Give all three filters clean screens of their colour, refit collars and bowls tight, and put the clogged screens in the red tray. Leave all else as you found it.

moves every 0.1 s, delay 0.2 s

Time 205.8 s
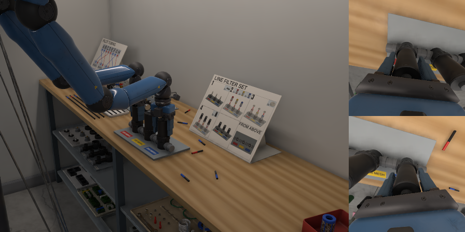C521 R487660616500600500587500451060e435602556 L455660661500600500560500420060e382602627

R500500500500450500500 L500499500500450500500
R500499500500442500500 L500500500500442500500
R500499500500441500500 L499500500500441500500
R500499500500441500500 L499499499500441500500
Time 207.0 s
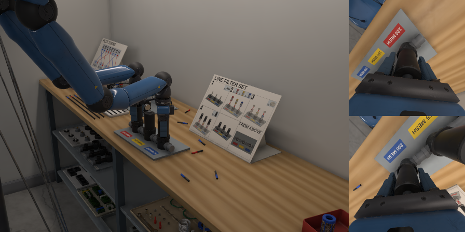C521 R488660616500600500479500598060e435602556 L455660661500600500521500598060e382602627

R500499500500441500500 L500500499500442500500
R500500500500441500500 L499500499500441499500
R500500500500442500500 L499500500500441499500
R500499500500442499500 L500500500499441500500
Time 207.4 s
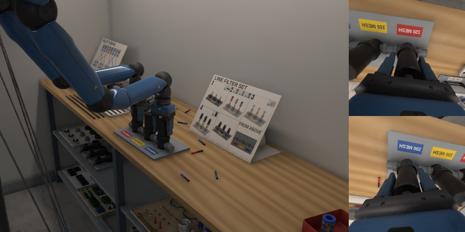C521 R488660616500600500406500534060e435602556 L455660660500600500428500569060e382602627

R500499500500441499500 L500500500499442500500
R499500500500441500500 L500499500500442500500
R500500500500441500500 L500499500500441500500
R500500499500442500500 L500499500500441500500
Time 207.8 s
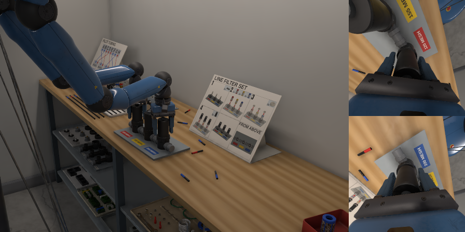C521 R487660617500600500415500448060e435602556 L455660661500600500401500487060e382602627

R500500499500442500500 L499500500500441500500
R500500500500441500500 L500500500500442500500
R500499500500441500500 L500500500500442500500
R500499500500441500500 L500499500500441500500
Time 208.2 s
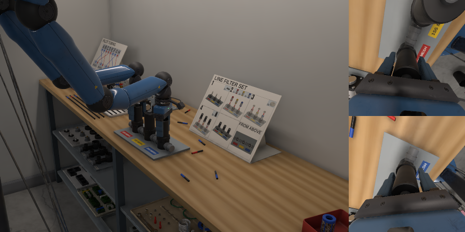C521 R488660616500600500488500401060e435602556 L455660661500600500449500414060e382602627

R500500500500445500477 L500499500500445500476
R499500500500467500500 L500500500500467500500
R499499500501489500500 L500500500500489500500
hold
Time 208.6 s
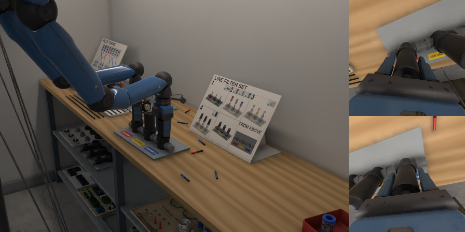C521 R488660616499600500558500418060e435602557 L455660661500600500519500402054e382602627

hold
hold
R500500499500500500500
hold
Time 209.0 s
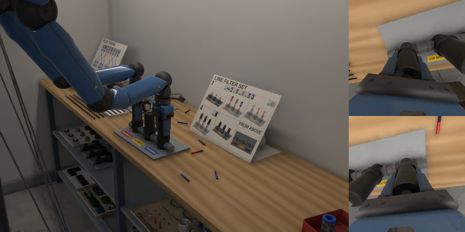C521 R487660617500600500559500419048e435602557 L455660661500600500521500402048e382602627

hold
hold
L500499499
L499499498
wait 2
R500500499500525500500 L499499498500525500500
R500500499500550500500 L499499498500550500500
R500500499500559500500 L499499498500558500500
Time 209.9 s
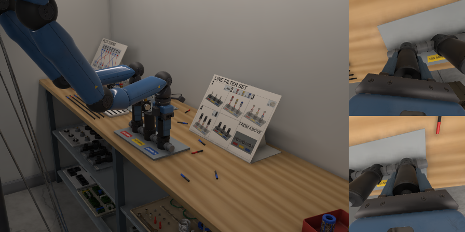C521 R487660617500600500555500416048e435602556 L455660661500600500516500401048e382602627

R500500499500559500500 L499499498500559500500
R500500498500559500500 L499499498500560500500
R500500498500560500500 L499499498500559500500
R500500498500560500500 L499499498500559500500
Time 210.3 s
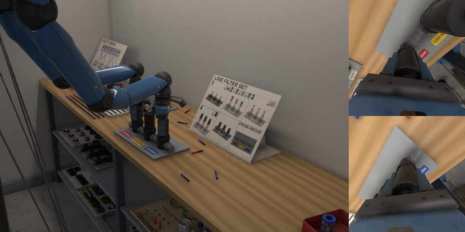C521 R487660617500600500481500402048e435602556 L455660661500600500443500418048e382602627

R500500498500559500500 L499499498500560500500
R500500497500559500500 L500499498500560500500
R500500497500560500500 L500499498500559500500
R499500497500560500500 L500499498500559500500
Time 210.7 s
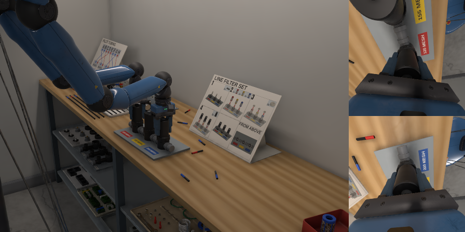C521 R488660617500600500412500453048e435602557 L455660661500600500400500494048e382602627

R499500497500559500500 L499499498500559500500
R499500497500559500500 L499499498500559500500
R498500497500560500500 L500499498500559500500
R498500497500559500500 L500499498500559500500
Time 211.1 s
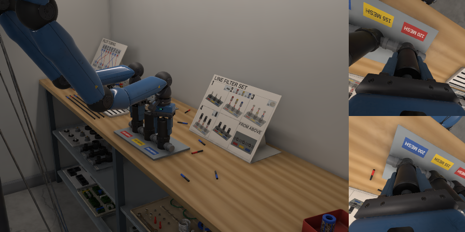C521 R488660617500600500408500540048e435602557 L455660661500600500433500574048e382602627

R498500497500559500500 L500499497500559500500
R498500498500559500500 L500499497500559500500
R498500498500559500500 L500499497500559500500
R498500498500560500500 L500499497500559500500
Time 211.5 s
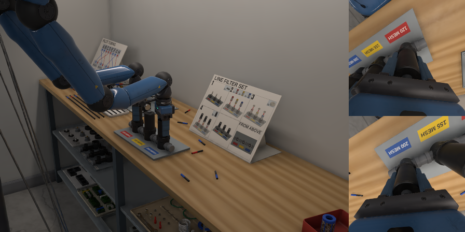C521 R488660617500600500475500597048e435602557 L455661661500600500516500599048e382602627

R498500498500560500500 L500499497500559500500
R498500499500559500500 L500499497500559500500
R498500499500559500500 L500499497500559500500
R498500499500559500500 L499499497500559500500
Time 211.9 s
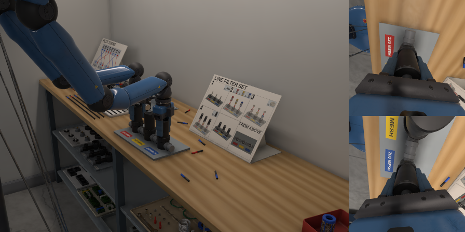C521 R488661617500600500569500572048e435602557 L455661661500600500592500539048e382602627

R498500499500559500500 L499499497500559500500
R499500499500559500500 L499499497500559500500
R499500499500555500512 L499499497500555500512
R499500499500534500500 L499499497500535500500
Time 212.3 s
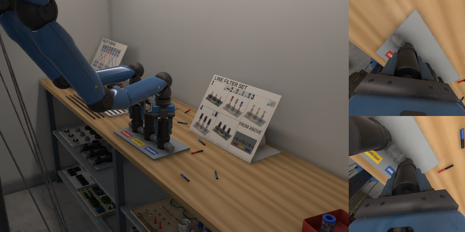C521 R488661616500600500600500491048e435602556 L455661661500600500588500452048e382602627

hold
hold
R500499500500496500500 L500499500501496500500
R500500501500477500500 L500500501500477500500
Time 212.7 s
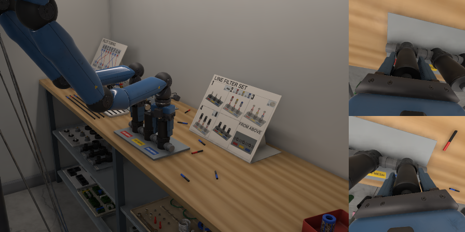C521 R487661616500600500587500451060e435602556 L455661660500600500560500420060e382602627

R500500501500456500500 L500500501500456500500
R500500500500446500500 L500500500500446500500
R500499500500445500500 L500500499500445500500
R500499499500445500500 L500500499500445500500
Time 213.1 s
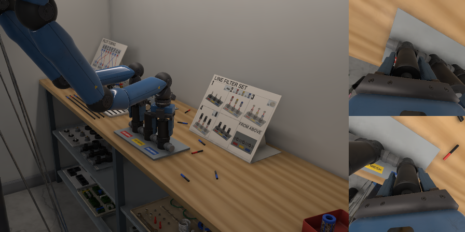C521 R487661616500600500599500484060e435602557 L455661660500600500584500446060e382602627

R500499499500445500500 L500499500500445500500
R500500500500445500500 L500499500500445500500
R500500500500445500500 L500500500500445500500
R500500500500445500500 L500500500500446500500
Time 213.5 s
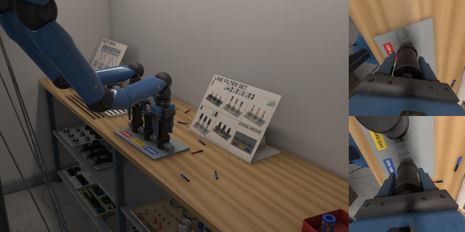C521 R488661616500600500577500563060e435602557 L455661660500600500596500527060e382602627

R500500500500449500477 L499500500500449500477
R500499500500469500500 L499499500500468500500
R499499500500490500500 L500499500500489500500
L500500500
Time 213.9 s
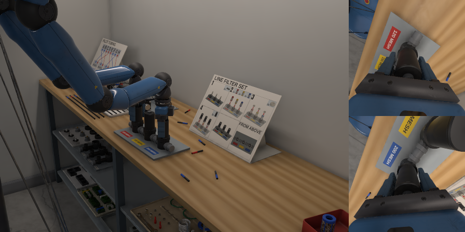C521 R488661616500600500501500600060e435602556 L455661660500600500541500591060e382602627

hold
hold
hold
hold
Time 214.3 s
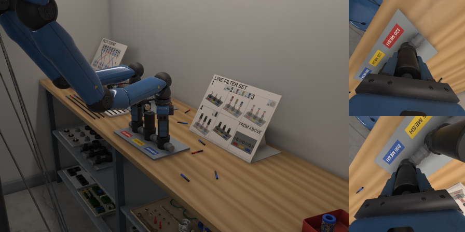C521 R488661617501600500497500600047e434602556 L455660661500600500537500593047e382602627

R500500498500522500500 L499500498500523500500
R500500498500544500500 L499500498500545500500
R500500498500552500500 L499500498500552500500
R500500498500552500500 L499500498500553500500
R500500498500549500500 L499500498500549500500
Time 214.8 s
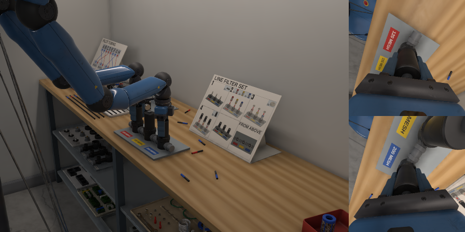C521 R488661617500600500529500596047e435602557 L455660661500600500565500576047e382602627

R500500498500544500500 L499500498500544500500
R499500498500536500500 L499500498500536500500
R499500498500529500500 L499500498500529500500
R499500498500526500500 L499500498500526500500
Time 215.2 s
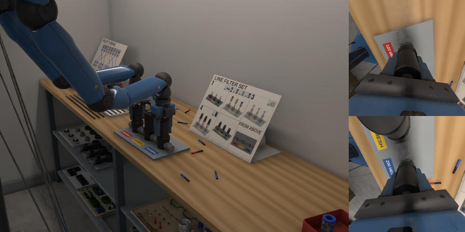C521 R488661617500600500585500552047e435602557 L455661661500600500599500513047e382602627

R499500498500526500500 L499500498500525500500
R499500498500526500500 L500500498500526500500
R499500498500525500500 L500500498500526500500
R499500498500518500500 L500500498500518500500
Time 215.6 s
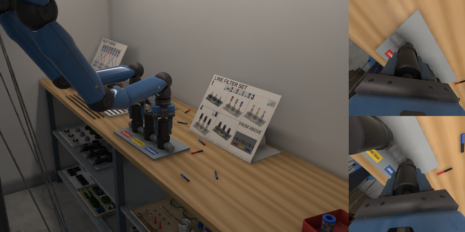C521 R488661617500600500599500515047e435602557 L455661661500600500597500474047e382602627

L499500498500512500500
R499500499500505500500
hold
R499500498500503500520 L500500498500502500520
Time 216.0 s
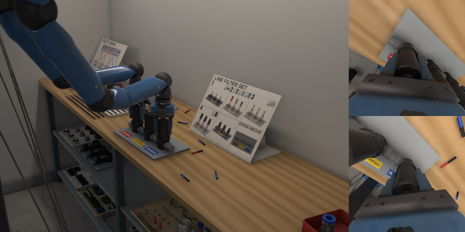C521 R488661617500600500600500494048e435602557 L455661661500600500589500454048e382602627

hold
hold
hold
hold
hold
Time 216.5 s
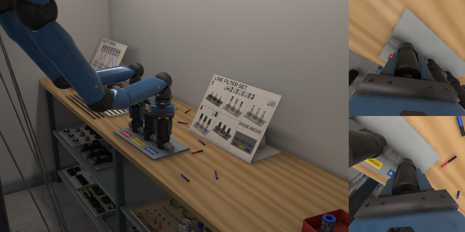C521 R488661617500600500600500493048e435602557 L455661660500600500588500453057e382602627

hold
hold
R500496501 L500496500
R500484501 L500483500
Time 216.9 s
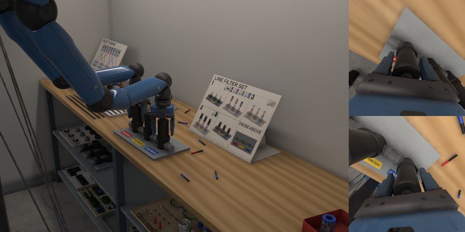C521 R487661616500600500600500492068e435602556 L455661660500600500588500452068e382602627

R500469501 L500467500
R500459500 L499457500
R499457499500499500500 L498455499500499500500
R497466494498495501500 L493467498498492501500
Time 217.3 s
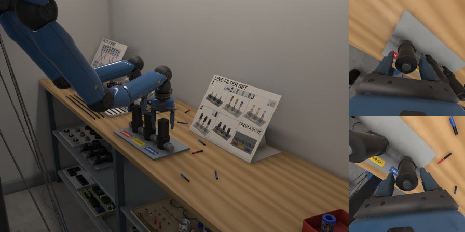C521 R488649617500600500600500491068e435602557 L455648660500600500588500452068e383602627

R494478488497488500500 L486482496496482501500
R491489481497478496500 L474493494494468497500
R488497475497471492500 L466497493493457493500
R486499474497471492500 L466499492492459493500
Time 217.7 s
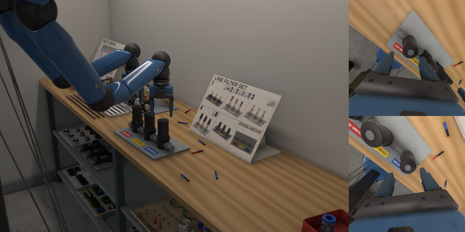C521 R486638611503600497599497510068e433603555 L449638659503600495598496478068e379604627

R487499475495473493500 L469499492491464495500
R485501469490466492500 L467500492487459497500
R482503461486457492500 L464503491484452498500
R480504456483452493500 L460504491483448498500
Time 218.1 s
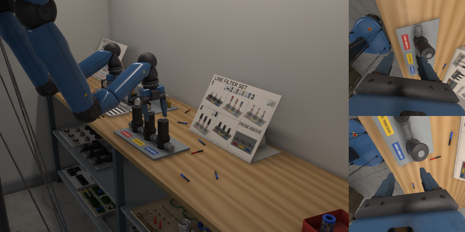C521 R480638601515599495587489548068e426608548 L436638655516598489594489532068e366610624

R479503455483450492500 L458503492485446496500
R478503457488449489500 L458502493490445492500
R478503459494449487500 L459502494495446489500
R479502463499453487500 L461502496498449489500
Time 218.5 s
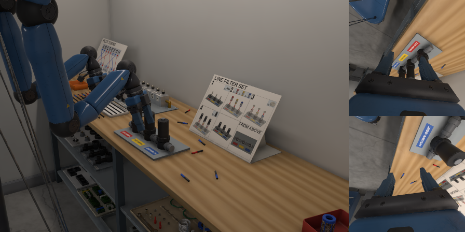C521 R472640582534594492529498596068e411615531 L418639652534593486540499591068e346615613

R481502467501456489500 L463502498501452489500
R484502473502462491500 L467502499503458491500
R486501480503471492500 L471502501503465493500
R491500489503482495500 L481502503502476495500
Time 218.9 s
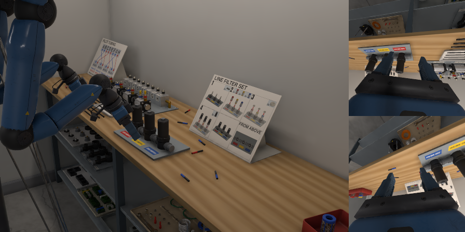C521 R462641565547585524454500589068e379609497 L399640649548585522459500591068e314609584

R497500497501492498500 L492501502501490497500
hold
hold
hold
